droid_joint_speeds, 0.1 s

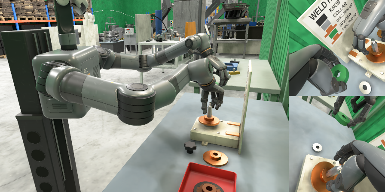R joints 73 44 -67 99 66 -57 29, 625 31 133, 1 1 -100, 72 70 1, 56, tips 17 10 124, 27 82 125, 6 82 125, -13 40 64. L joints 57 50 -32 92 73 -77 2, 673 171 202, -1 0 -100, -76 65 1, 42, tips 17 -16 124, 26 -75 125, 6 -75 124, -14 -43 56. Torso joints 582. Base. Camera 416 -822 501, -8 94 -34, 100 7 -4

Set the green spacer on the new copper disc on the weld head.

[0.11, 0.17, 0.21, -0.04, 0.34, -0.16, -0.27, 0.42, 0.000, 0.000, 0.000, 0.000, 0.000, 0.000, 0.000, 0.000, 0.000, 0.001, 0.002, 0.014, 0.03, -0.07, -0.07, 0.13, -0.10, -0.02, 0.20, 0.71, 0.000, 0.000, 0.000, 0.000, 0.000, 0.000, 0.000, 0.000, 0.000, 0.000, 0.000, 0.000, 0.000, 0.000, 0.000, 0.00]
